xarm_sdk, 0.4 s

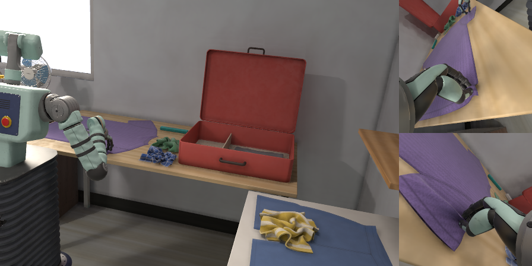R 405 -262 11, 0 0 -100, 98 -17 0, 0, tips 14 37 100, 17 49 103, 4 50 103. L 481 247 12, 0 0 -100, -37 93 0, 1, tips 14 -35 101, 17 -48 103, 4 -50 103. Base. Camera -1260 -1137 748, 93 21 -31, 24 -97 8
right.set_servo_cartesian([405.2, -262.3, 11.3, 179.9, 0.0, 80.0])
right.set_gripper_position(0)
right.move_thumb(14.1, 37.3, 100.1)
right.move_index(17.3, 49.5, 103.1)
right.move_middle(3.6, 49.9, 103.0)
left.set_servo_cartesian([481.3, 247.0, 11.9, -180.0, 0.2, -158.2])
left.set_gripper_position(12)
left.move_thumb(14.4, -35.3, 101.0)
left.move_index(17.3, -47.7, 103.5)
left.move_middle(3.5, -50.3, 103.1)
base.move(0.0, 0.0, 0.0)

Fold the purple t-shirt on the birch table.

right.set_servo_cartesian([409.5, -262.4, 8.5, 180.0, 0.0, 79.9])
right.move_thumb(16.2, 52.7, 93.3)
right.move_index(16.5, 34.8, 98.3)
right.move_middle(3.5, 42.9, 101.3)
left.set_servo_cartesian([483.4, 243.3, 8.6, -180.1, 0.1, -158.2])
left.set_gripper_position(0)
left.move_thumb(16.2, -54.3, 92.4)
left.move_index(16.6, -31.6, 97.4)
left.move_middle(3.9, -42.2, 101.0)
